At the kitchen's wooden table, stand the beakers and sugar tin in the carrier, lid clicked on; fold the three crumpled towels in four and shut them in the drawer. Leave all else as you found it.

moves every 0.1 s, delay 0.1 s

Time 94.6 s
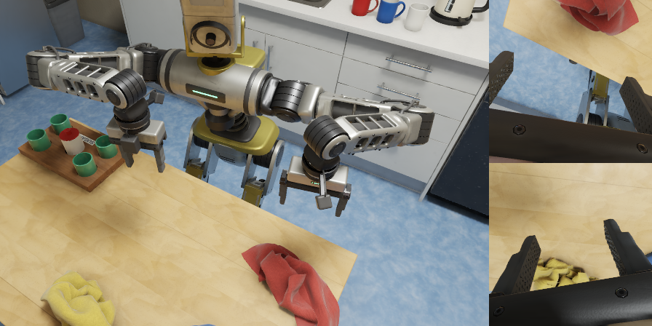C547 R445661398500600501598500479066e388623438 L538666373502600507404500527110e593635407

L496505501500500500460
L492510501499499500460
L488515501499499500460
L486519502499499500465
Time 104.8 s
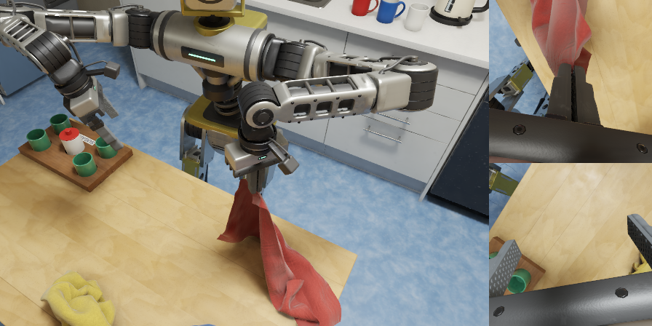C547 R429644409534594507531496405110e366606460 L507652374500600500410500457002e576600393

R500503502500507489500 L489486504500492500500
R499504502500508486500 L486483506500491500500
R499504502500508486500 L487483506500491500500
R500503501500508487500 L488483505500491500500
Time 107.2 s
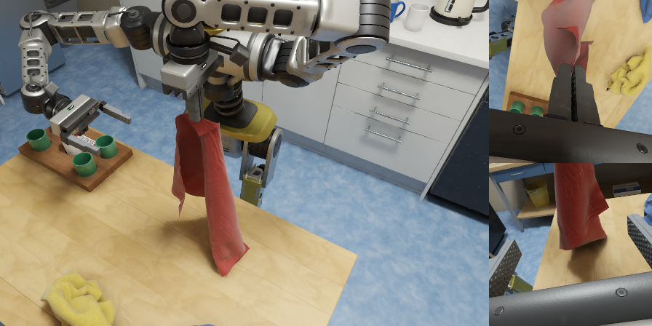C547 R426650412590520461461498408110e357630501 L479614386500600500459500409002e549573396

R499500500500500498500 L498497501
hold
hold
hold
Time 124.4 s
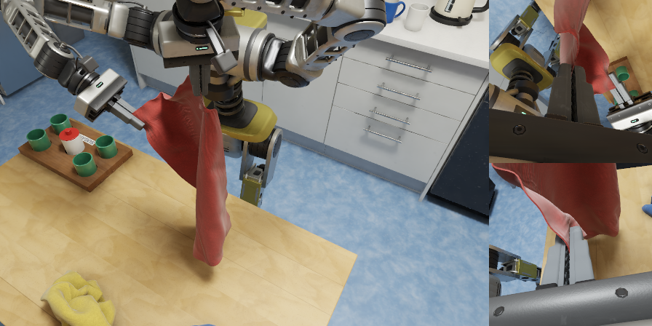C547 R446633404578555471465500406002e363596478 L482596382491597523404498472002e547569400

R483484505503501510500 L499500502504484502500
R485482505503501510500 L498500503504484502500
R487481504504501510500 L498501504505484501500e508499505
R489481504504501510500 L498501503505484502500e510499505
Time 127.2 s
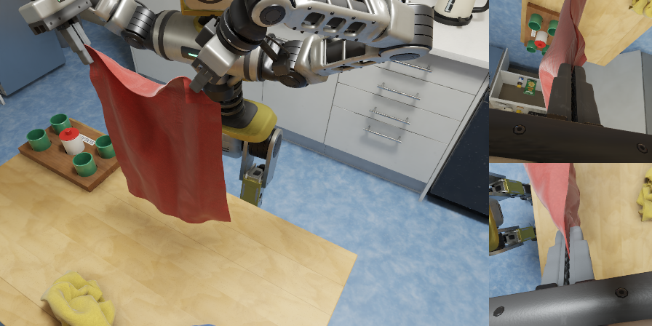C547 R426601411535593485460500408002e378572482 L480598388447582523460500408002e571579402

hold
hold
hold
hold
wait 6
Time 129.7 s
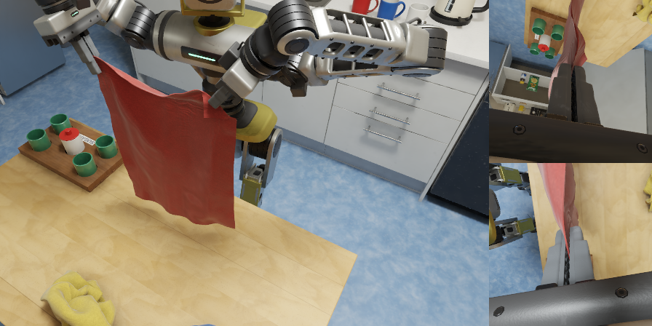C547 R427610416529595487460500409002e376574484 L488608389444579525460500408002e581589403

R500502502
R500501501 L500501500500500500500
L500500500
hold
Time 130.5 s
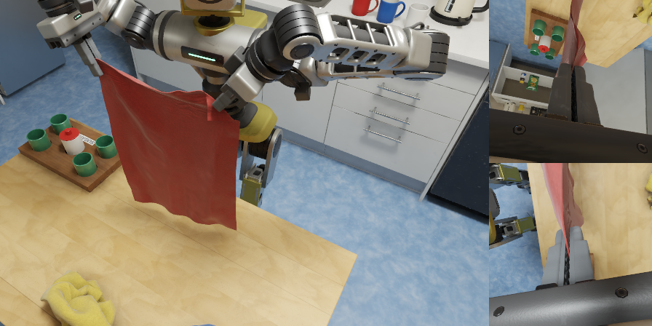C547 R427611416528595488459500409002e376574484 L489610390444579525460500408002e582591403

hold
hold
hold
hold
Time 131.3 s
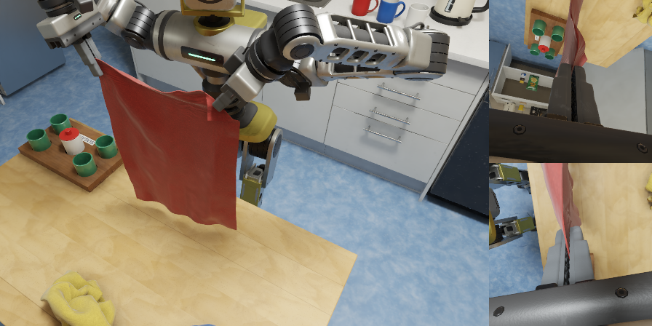C547 R427611416528595488459500409002e376574484 L489610390444579525460500408002e582591403

hold
hold
hold
R501503502 L501503501
R501506503 L501506503
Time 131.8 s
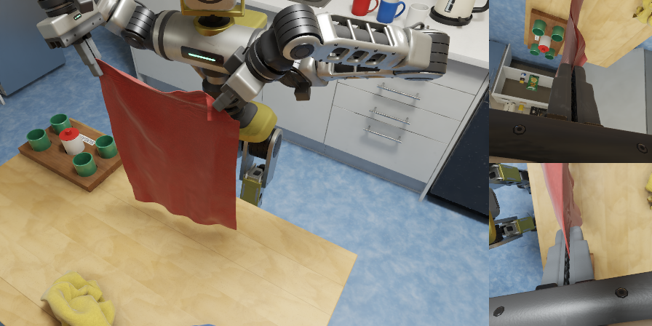C547 R427611416528595488459500409002e376574484 L489610390444579525460500408002e582591403

R501509504 L502510504
R501512504500499500500 L502512503
R500514501e498502501 L500514501
R499516497e499501499 L499516497
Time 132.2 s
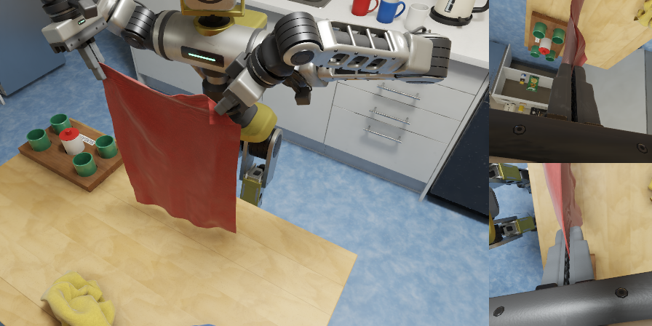C547 R428615418528595488460500408002e374575485 L490614391444579525460500408002e584593403

R497517493 L498518493
R495517488 L496518488
R494517485 L494517485
R493517483 L493516483
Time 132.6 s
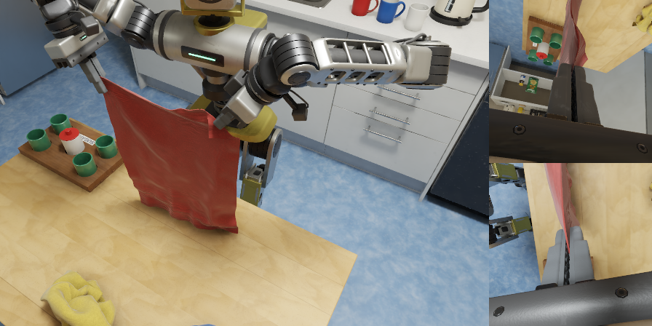C547 R426622415528595488460500408002e373577483 L488621388444579525460500408002e584596402

R493516483 L493516483
R493516483 L493516483
R493516482 L493516482e492498493
R493516482 L493516482
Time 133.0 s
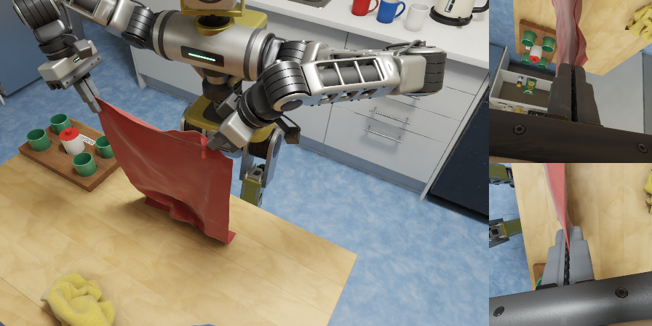C547 R423630407528595488460500408002e373580476 L485629380444579525460500408002e579596397

R492516483 L493516483
R493517483e502503488 L493516483
R493517483 L493517483
R493517484 L493517483
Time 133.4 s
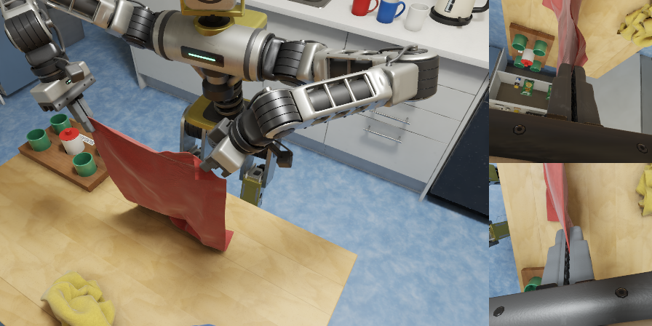C547 R420636400529595488460500408002e373581472 L482636373444579525460500408002e576596394

R493517484 L493518484
R494518484 L493518484
R494518484 L494518484
R493518484 L494518485
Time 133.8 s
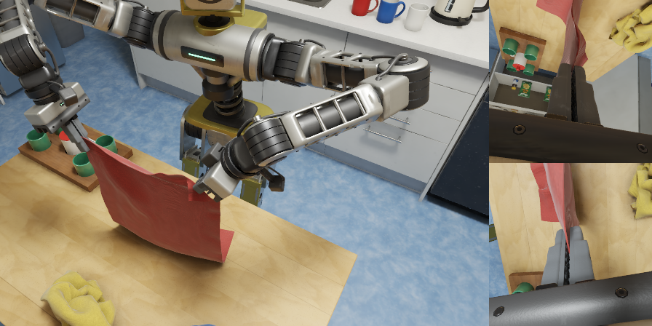C547 R417644393529595488460500408002e373584466 L479643366444579525460500408002e571598390

R493518485 L494518485e489503492
R494518485 L494518484e488502492
R494518485 L494518484
R494518484 L494519484
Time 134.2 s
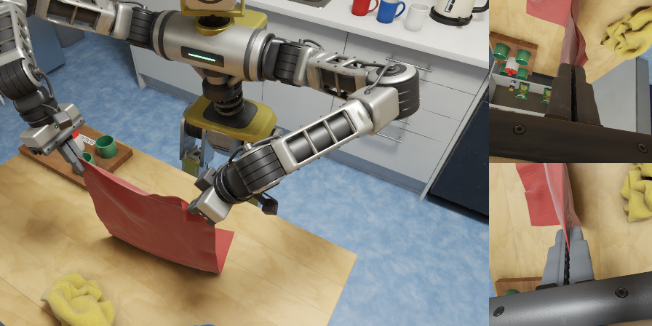C547 R414652386529595488460500408002e373588460 L476651359444579525460500408002e566599386

R494519484 L493518484
R494518484 L493518485
R493518485 L494518485
R494518485 L494518484
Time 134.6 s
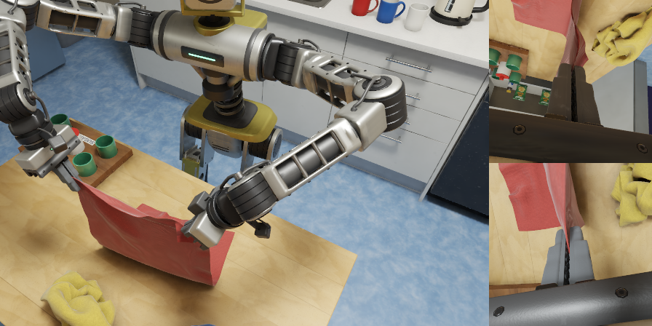C547 R411660379529595488460500408002e374593453 L473660353444579525460500408002e560603382

R494518484e506510486 L494518484
R493518484e507509486 L494519485
R493518485 L494519485
R494518485 L494518485
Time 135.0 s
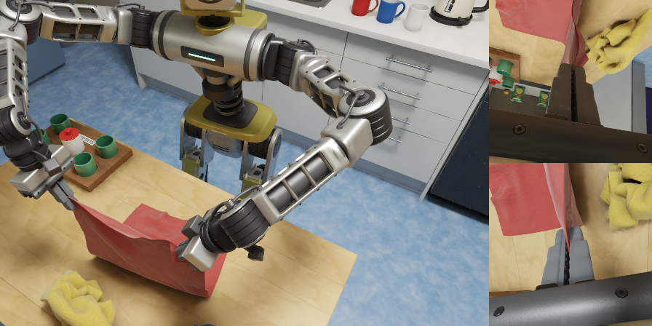C547 R408668373529595488460500408002e377598447 L470668346444579525460500408002e554608378

R494518485 L494517485
R494517486 L494516486
R495514488 L495514488
R496511490 L496511490
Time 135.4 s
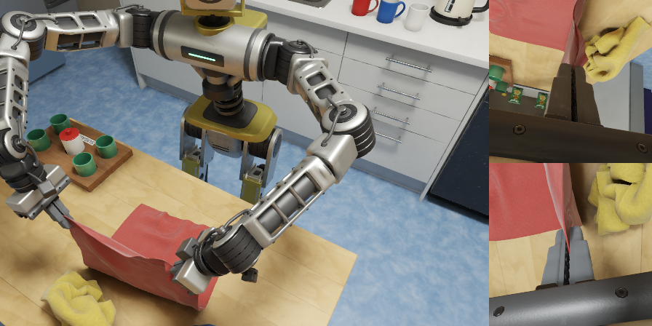C547 R405677366529595488460500408002e380606440 L467676339444579525460500408002e546615375

R497508492 L497509492
R498506495 L498506495
R499503497 L499503497
hold
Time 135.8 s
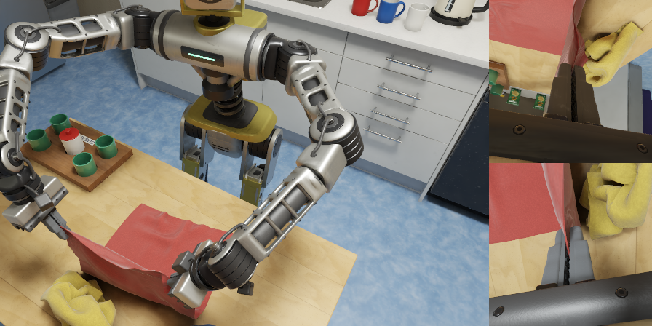C547 R404680363528595488460500408002e381609439 L466680336444579525460500408002e543617374

R500500500
hold
hold
hold
hold
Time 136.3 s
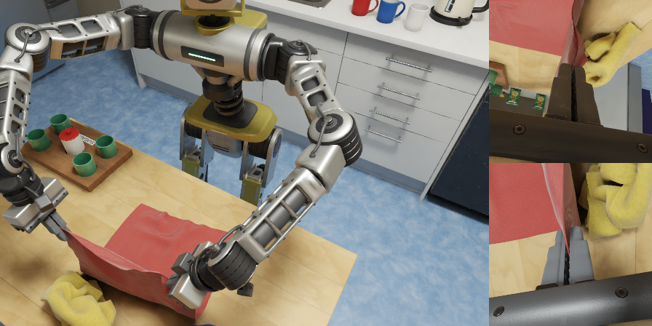C547 R404681363528595488460500408002e381609438 L466680336444579525460500408002e543617374

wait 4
R501500504 L502500504
R503499508499500501500 L503500508499499500500
R505499512498500501500 L505500512498500501500
R506499515498500501500 L506500515498500501500e517491505
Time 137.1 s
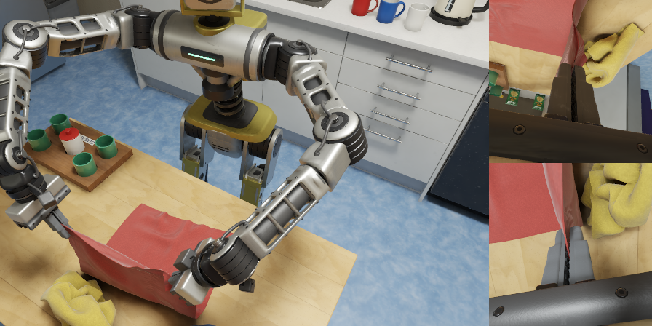C547 R404680365527595487460499408002e380608440 L466680338443579523461499408002e545616375

R506500518498500501500 L508501518498500501500
R508500521497500501500 L509501520497500501500
R509502522496500501500e486495518 L510503522496500502500
R509504522496500502500e487497518 L509505523496500502500
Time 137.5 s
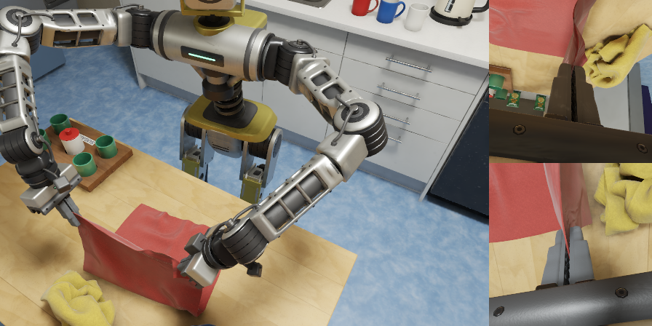C547 R408680373526595483461494408002e375603446 L470680346442579520460494408002e554613377

R508506522497501501500e488499517 L509508523497500501500
R508508522497500501500e489502515 L509509522497500501500
R509510521496500502500e489506514 L509509522496500502500e522506509
R509511521496500502500e489508513 L509511522496500502500e521508510
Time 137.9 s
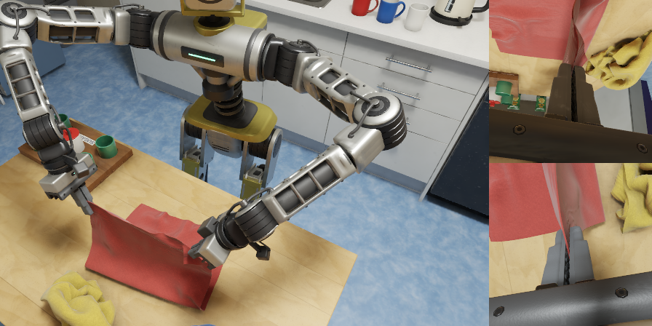C547 R412684384523594476461487409002e369604455 L475684357439578515461487409002e566613382

R509512520496500501500e490509512 L509512521496500502500e518508509
R508513519496500501500e491510511 L508513520496500501500e517510509
R507515518496500502500e493509508 L508515519497500501500e515512509
R507517518497500502500e494511507 L508516518497500502500e515513508
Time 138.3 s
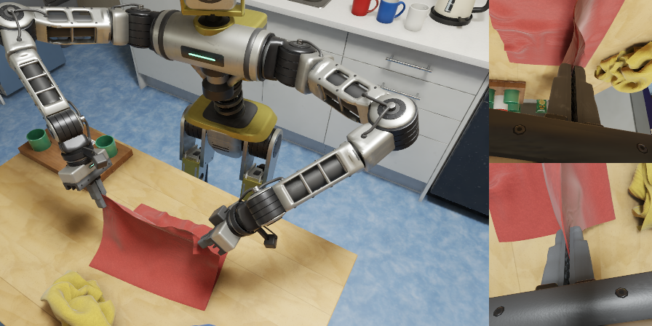C547 R416689391521593471461481410002e366607459 L478689365438578511461482410002e572616385

R507517517497500501500e493515507 L507517518496500502500e512513509
R507518516496500501500e494516506 L507518517496500501500e511513508
R506519516496500502500e494518506 L507519516496500501500e509509508
R506519516496500502500e494521507 L507519516496500502500e509510506
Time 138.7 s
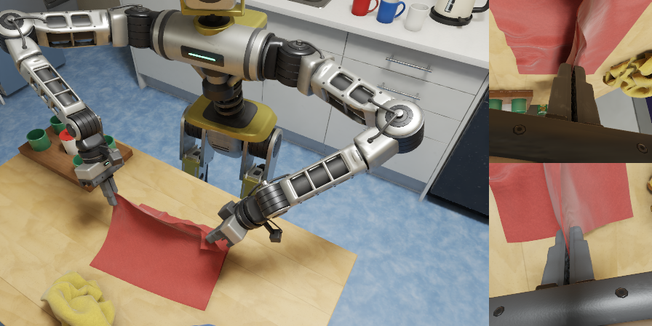C547 R419697398519592466462476411002e363612462 L482697373436577507462476411002e578621389

R505519514496500501500e496521506 L506520516497500501500e508513507
R505520513496500501500 L506520515497500501500e506513506
R505521512497500501500 L506521513497500501500e504513505
R505520511497500501500 L505520512497500501500e503512504
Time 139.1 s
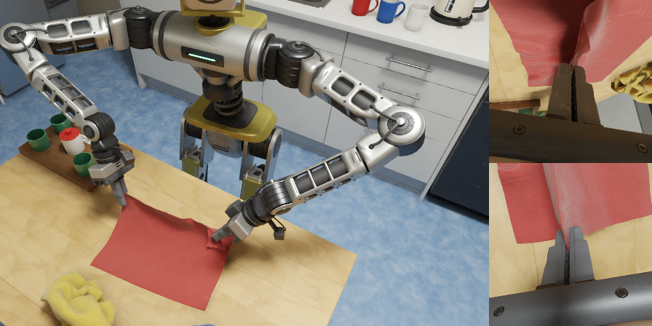C547 R422705405517591461462470412002e361621464 L484706379434575503462470412002e581627391

R504518509497500502500 L504518510497500501500e503509503
R503516508 L504515509498500501500e502506502
R503512506498500501500 L503512507499500501500
R502509505e499513505 L502509505
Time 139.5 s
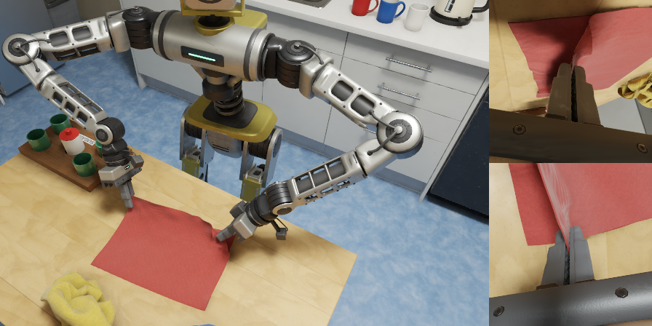C547 R423714409515590458463466414002e361629465 L486714384433574500463467413002e582631393

R501505503e499510505 L501505502499500500500
hold
hold
hold
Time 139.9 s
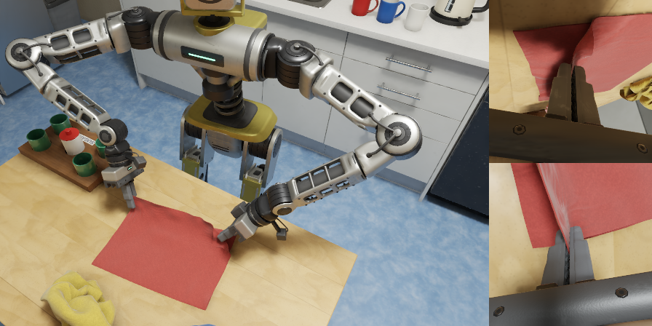C547 R424715409515589458463465414002e361632466 L487715385433574500463466414002e582632393

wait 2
R500502501 L501502502
R501505503 L501504503
R501507504 L501506505
R501507504 L501507505
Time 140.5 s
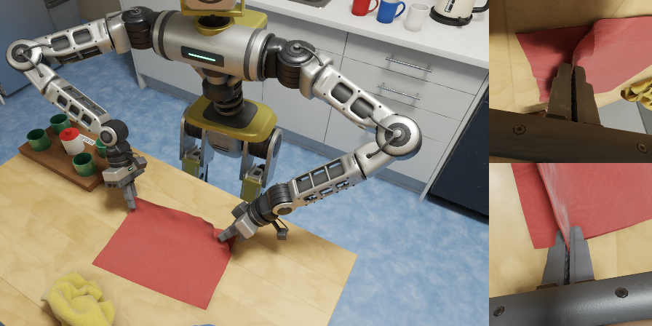C547 R424716410515589458463465414002e361633466 L487716385433574500463466414002e582633393

R501507503 L501506505
R502506503 L501505504
R502503502500500499500 L501503502
hold
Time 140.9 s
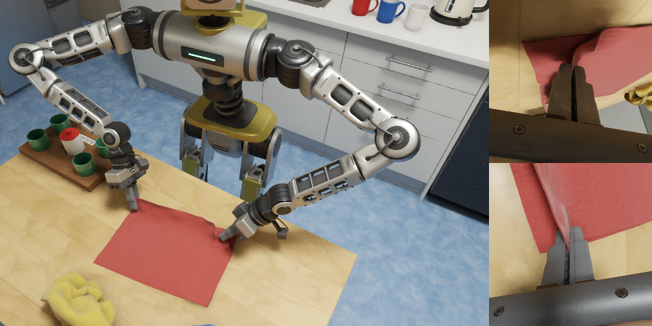C547 R425719411515589458463465414002e362635467 L487719388433574500463466414002e582635394

hold
hold
R499500500500500500531 L500500500500500500531
hold
R500500500
